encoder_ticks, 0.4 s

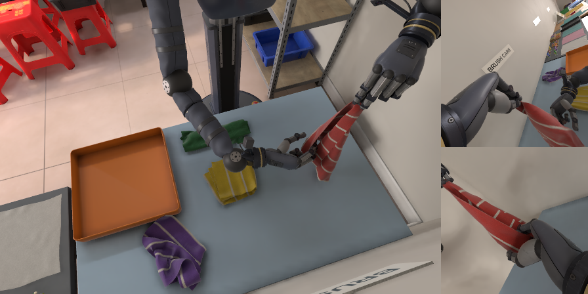R joints 31 8 -31 58 116 -59 -8, 548 65 173, -45 89 0, 89 45 1, 21, tips 16 30 124, 24 66 125, 6 66 125, -10 40 66, -21 39 59. L joints 70 48 -55 102 88 -50 -7, 590 104 399, 25 -35 -90, -53 73 -43, 0, tips 14 -39 125, 23 -46 124, 5 -47 126, -10 -43 56, -22 -42 50. Torso joints 765. Base. Camera 829 -262 847, -44 10 -89, 28 96 -3
2402,2137,1700,2714,3364,1381,1956,21,16,30,124,24,66,125,6,66,125,-10,40,66,-21,39,59,2845,2595,1426,3213,3046,1476,1968,0,14,-39,125,23,-46,124,5,-47,126,-10,-43,56,-22,-42,50,765,0,0,2048

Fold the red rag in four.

2486,2101,1697,2530,3386,1253,1879,25,15,27,125,24,67,126,6,67,126,-10,40,67,-21,39,60,2845,2595,1426,3213,3047,1476,1967,0,16,-58,118,22,-42,122,5,-40,121,-10,-42,56,-21,-42,50,765,0,0,2048
